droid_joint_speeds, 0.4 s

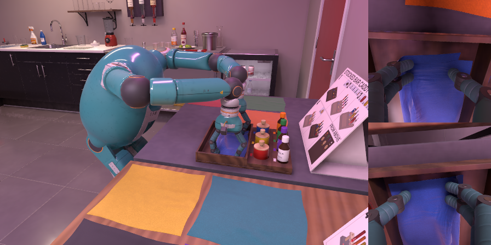R joints 102 77 -73 95 96 -87 -138, 538 -298 26, -3 0 -100, -100 0 3, 52, tips 0 -38 145, 12 31 147, -12 32 147. L joints 117 19 -75 63 -89 90 69, 533 -97 25, -3 -1 -100, 100 1 -3, 53, tips 0 37 145, 12 -32 146, -12 -33 147. Torso joints 378. Base. Camera 665 -1117 485, -30 87 -38, 95 32 -2

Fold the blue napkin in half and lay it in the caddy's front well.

[-0.01, 0.03, 0.01, 0.06, 0.00, 0.01, 0.03, 0.47, 0.000, -0.013, 0.002, 0.000, 0.011, 0.000, 0.000, 0.012, 0.000, 0.00, 0.02, 0.00, 0.07, 0.00, 0.00, 0.05, 0.44, 0.000, 0.015, -0.001, 0.000, -0.009, 0.000, 0.000, -0.010, -0.001, 0.000, 0.000, 0.000, 0.000]
